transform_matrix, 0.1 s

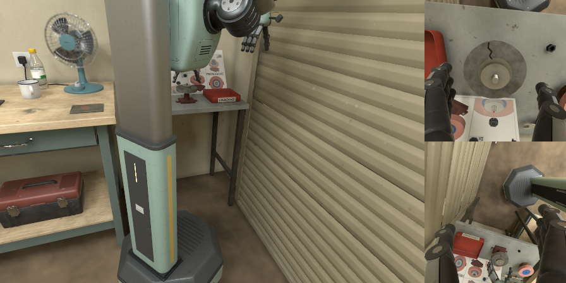R 384 -176 1216, -1 0 -100, -99 16 1, 126, tips 0 -75 145, 23 74 147, 0 74 147, -23 74 147. L 461 279 983, 0 1 -100, -82 58 1, 126, tips 0 76 145, 23 -74 147, 0 -74 146, -23 -74 147. Base. Camera -644 -625 1326, 75 47 -46, 56 -83 6
right matrix: -0.164 -0.986 -0.014 0.384 -0.986 0.164 0.002 -0.176 0.001 0.014 -1.000 1.216; gripper: 0.126; thumb: 0.000 -0.075 0.145; index: 0.023 0.074 0.147; middle: 0.000 0.074 0.147; ring: -0.023 0.074 0.147
left matrix: -0.576 -0.818 -0.004 0.461 -0.818 0.576 0.008 0.279 -0.004 0.007 -1.000 0.983; gripper: 0.126; thumb: 0.000 0.076 0.145; index: 0.023 -0.074 0.147; middle: 0.000 -0.074 0.146; ring: -0.023 -0.074 0.147
base: 0.000 0.000 0.000

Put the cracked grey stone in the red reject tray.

right matrix: -0.164 -0.986 -0.013 0.384 -0.986 0.164 0.003 -0.176 -0.001 0.014 -1.000 1.216
left matrix: -0.576 -0.818 -0.004 0.461 -0.818 0.576 0.008 0.278 -0.004 0.008 -1.000 0.964; thumb: 0.000 0.075 0.145
